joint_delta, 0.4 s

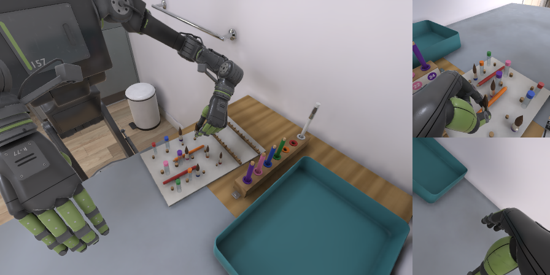R joints 73 34 -57 109 -132 99 -122, 524 -130 245, 0 0 -100, 100 0 0, 96, tips 15 -12 123, 21 106 124, 4 106 125, -13 107 122, -28 104 102. L joints 14 53 -15 100 95 -71 -11, 404 238 74, -33 -45 -83, -81 59 0, 0, tips 15 -37 124, 16 -57 126, 7 -44 68, -10 -40 60, -21 -39 54. Torso joints 426. Base. Camera 769 -98 570, -48 49 -73, 70 71 2

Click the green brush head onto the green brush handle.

L620488495391468490576500t501490497i502511496m500500496r500499498l500499497 B500500500
